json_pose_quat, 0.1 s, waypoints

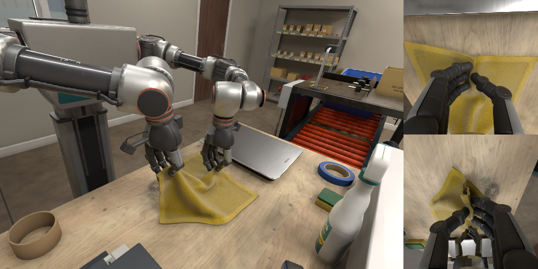R 584 -42 116, 0 17 -98, -100 0 0, 4, tips 0 -11 145, 23 8 147, 0 11 147, -23 7 147. L 604 142 47, 0 0 -100, 99 -11 0, 3, tips 0 9 144, 23 -6 145, 0 -11 147, -23 -7 146. Camera 912 -320 445, -56 68 -46, 74 67 8
{"right": {"position": [0.584, -0.042, 0.116], "rotation": [0.061, -0.706, 0.703, 0.062], "gripper": 0.004, "thumb": [0.000, -0.011, 0.145], "index": [0.023, 0.008, 0.147], "middle": [0.000, 0.011, 0.147], "ring": [-0.023, 0.007, 0.147]}, "left": {"position": [0.604, 0.142, 0.047], "rotation": [0.001, 0.744, 0.669, 0.001], "gripper": 0.003, "thumb": [0.000, 0.009, 0.144], "index": [0.023, -0.006, 0.145], "middle": [0.000, -0.011, 0.147], "ring": [-0.023, -0.007, 0.146]}}

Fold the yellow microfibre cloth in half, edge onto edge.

{"right": {"position": [0.585, -0.042, 0.116], "gripper": 0.000, "thumb": [0.000, -0.008, 0.144], "index": [0.023, 0.008, 0.146], "middle": [0.000, 0.007, 0.147], "ring": [-0.023, 0.006, 0.146]}, "left": {"position": [0.604, 0.142, 0.050], "gripper": 0.000, "thumb": [0.000, 0.009, 0.145], "index": [0.023, -0.008, 0.146], "middle": [0.000, -0.008, 0.146], "ring": [-0.023, -0.007, 0.145]}}
